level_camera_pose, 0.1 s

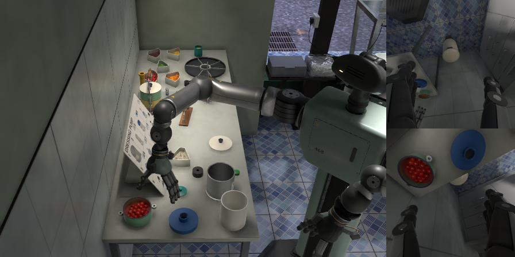R -125 1081 1002, -8 95 -31, 92 -5 -39, 126, tips 0 -75 145, 23 74 147, 0 74 147, -23 74 147. L 357 1019 716, -39 92 -1, -20 -10 -98, 126, tips 0 76 145, 23 -74 147, 0 -74 146, -23 -74 147. Base. Camera 2086, 0 62 79, 100 -1 0
R469770500492595469592495461126t500500500i500500500m500500500r500500500 L589755429461592499480490402126t500500500i500500500m500500500r500500500 B500500500

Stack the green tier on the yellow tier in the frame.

R465775502488597480576496435126
